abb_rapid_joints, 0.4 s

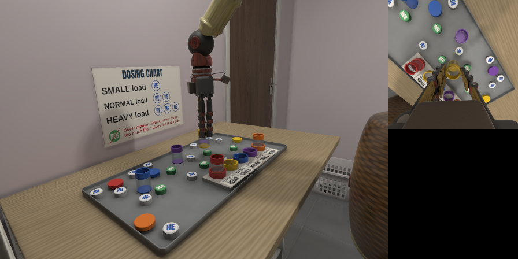R joints -17 24 28 87 0 39 -43, 604 177 124, 1 0 -100, 87 -50 1, 39. Torso joints 301. Camera 108 681 316, 71 -66 -26, -69 -72 -5
MoveAbsJ [-17.1,23.6,28.5,87.5,-0.2,39.5,-42.7], vmax, fine, tool0;
g_MoveTo 39.3;
Set_torso [301.3];

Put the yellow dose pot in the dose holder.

MoveAbsJ [-20.3,14.2,32.9,99.4,-0.1,33.3,-39.7], vmax, fine, tool0;
g_MoveTo 33.6;
